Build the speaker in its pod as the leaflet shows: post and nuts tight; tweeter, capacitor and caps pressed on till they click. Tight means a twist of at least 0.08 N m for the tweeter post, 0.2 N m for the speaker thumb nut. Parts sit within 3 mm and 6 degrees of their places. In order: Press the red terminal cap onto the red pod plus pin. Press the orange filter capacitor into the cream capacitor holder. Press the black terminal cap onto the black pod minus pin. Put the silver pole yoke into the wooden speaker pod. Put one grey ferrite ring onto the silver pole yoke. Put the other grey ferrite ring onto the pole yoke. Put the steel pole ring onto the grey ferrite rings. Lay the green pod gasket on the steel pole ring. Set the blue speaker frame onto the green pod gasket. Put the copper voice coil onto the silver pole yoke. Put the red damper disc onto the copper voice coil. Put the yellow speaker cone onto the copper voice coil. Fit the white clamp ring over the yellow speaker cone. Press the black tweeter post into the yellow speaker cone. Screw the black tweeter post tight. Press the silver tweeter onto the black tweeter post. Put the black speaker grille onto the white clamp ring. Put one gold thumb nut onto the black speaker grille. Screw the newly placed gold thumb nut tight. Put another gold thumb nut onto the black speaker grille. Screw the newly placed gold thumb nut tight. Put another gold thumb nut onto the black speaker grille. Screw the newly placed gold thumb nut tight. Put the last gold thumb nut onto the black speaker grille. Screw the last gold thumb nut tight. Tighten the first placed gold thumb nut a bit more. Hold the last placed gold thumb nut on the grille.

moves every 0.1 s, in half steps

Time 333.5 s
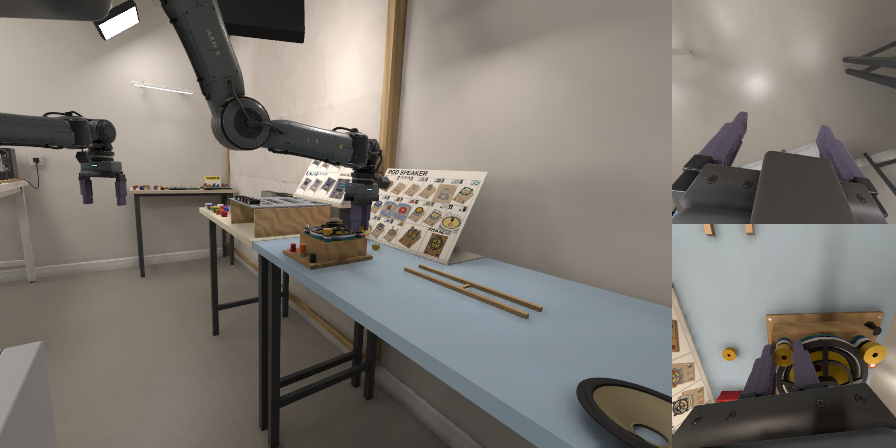C510 R517543466499600501428500431024e451481408 L320535486500600500600500500094e304486397

R502500502500604502500
R504500503500604500500
R504500503498604500500
R504500503498604502500
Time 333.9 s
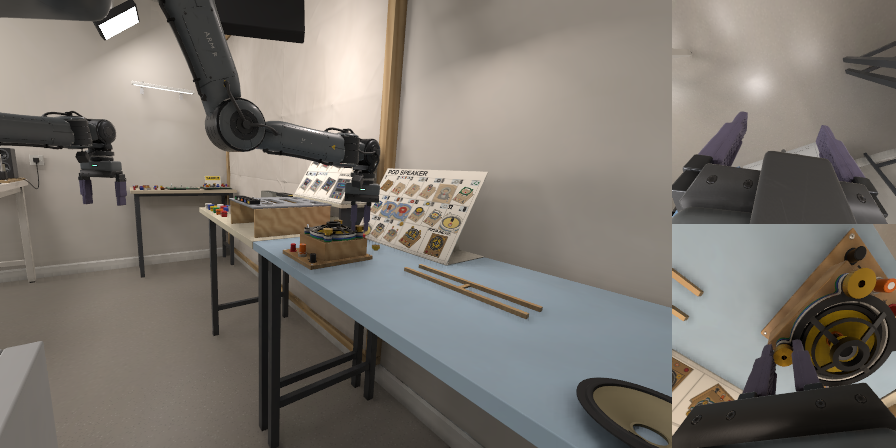C510 R517543466499600501400499505024e448481408 L320535486500600500600500500094e304486397

R504500503500604502500
R504500503500604500500
R506500503500606500500
R506500503500604500500e504490523
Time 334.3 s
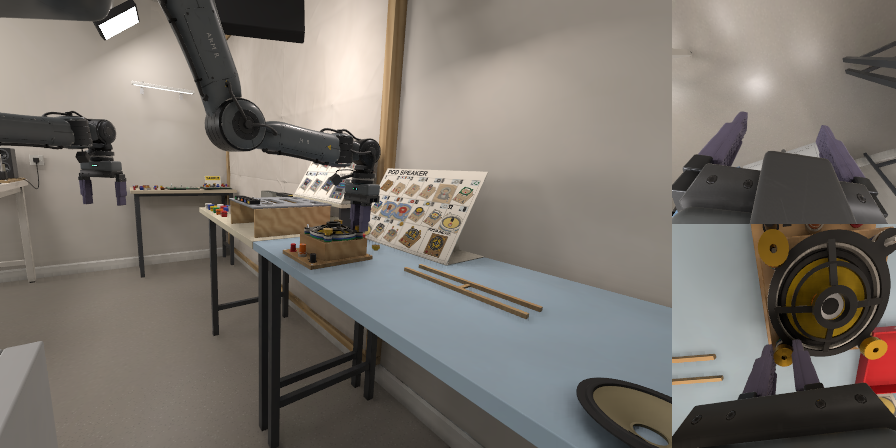C510 R517543466499600501443499582024e448481410 L320535486500600500600500500094e304486397

R506500501500604500500
R506500501500604500500
R506500501498604500500
R506500501498604502500
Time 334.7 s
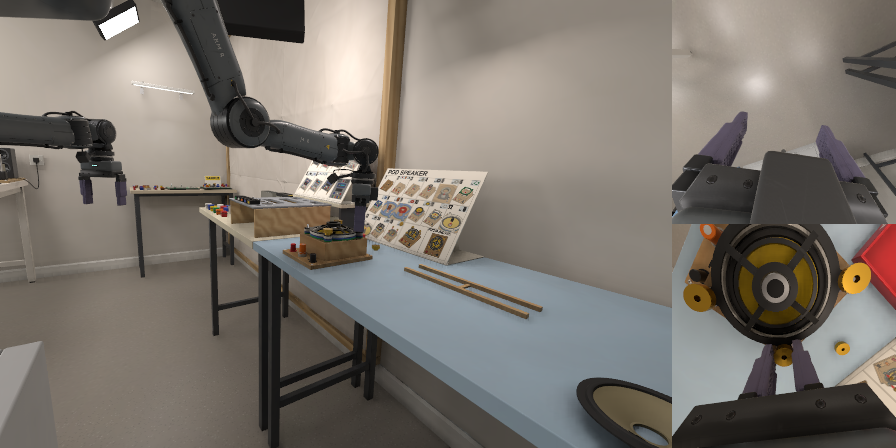C510 R517543466499600501521500598024e449479415 L320535486500600500600500500094e304486397

R506500501500604500500
R506500499498604500500
R506500499498604500500
R504500499498604500500e504482539
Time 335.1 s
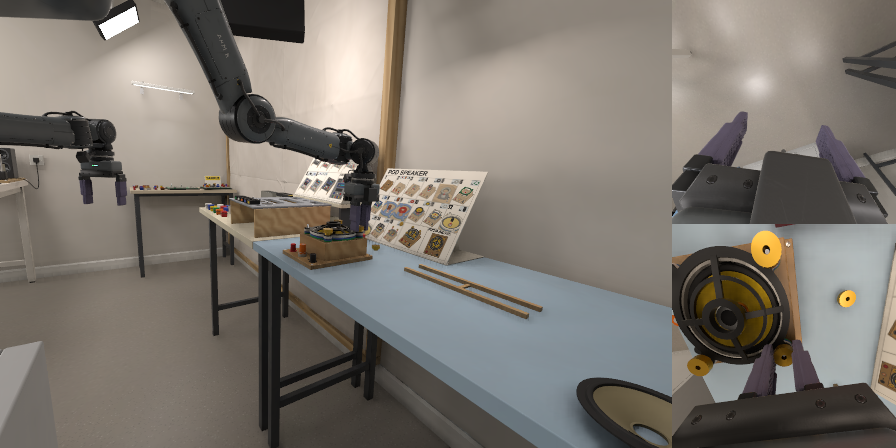C510 R517543466499600501585500552024e450475423 L320535486500600500600500500094e304486397

R504500499498604502500e502488525
R504500499498606502500e502492511
R504500499498606502500e504496503
R502500498498604502500e504500499
